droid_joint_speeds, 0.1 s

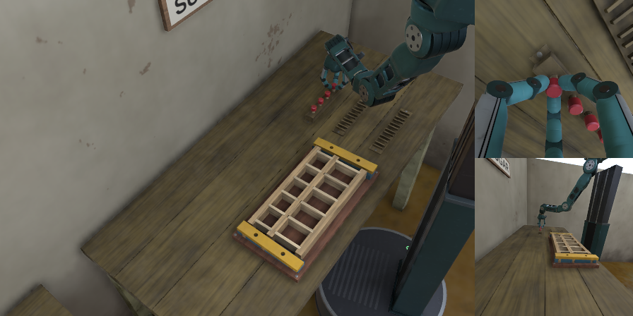R joints 48 22 71 -27 -62 -136, 368 -387 60, 0 0 -100, -7 100 0, 15, tips 0 -15 152, 13 8 151, -14 8 152. Torso joints 842. Base. Camera 102 968 1260, 30 -57 -77, -92 -39 -7

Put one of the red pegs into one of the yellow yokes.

[0.00, -0.01, 0.52, 0.10, -0.46, -0.24, 1.00, 0.000, 0.010, -0.010, -0.011, -0.011, -0.011, 0.011, -0.001, -0.010, 0.000, 0.000, 0.000, 0.00]
